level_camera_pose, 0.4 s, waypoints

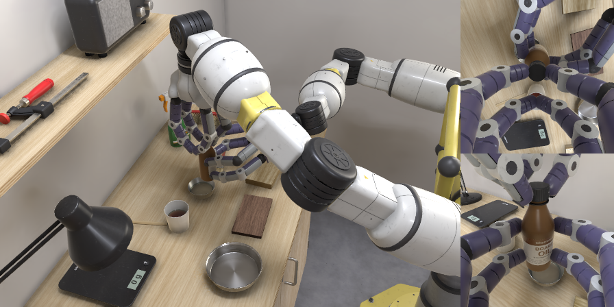R -96 881 1073, -93 24 -28, -29 0 96, 43, tips 29 -33 233, 29 35 233, -29 34 234, -29 -31 234. L -119 788 1047, -2 100 -2, 84 1 -54, 21, tips 29 23 233, 29 -24 233, -29 -11 233, -29 8 234. Camera 1017, -3 62 78, 100 4 0
R476720518407524472471500596043t500500500i500500500m500500500r500500500 L470697512498600498584501446021t500500500i500500500m500500500r500500500

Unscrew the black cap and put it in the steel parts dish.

R476720518407524472471500596027t500535485i501448475m501449475r501548478 L472697511498600499597502476007t501467484i500548474m500548470r500452469
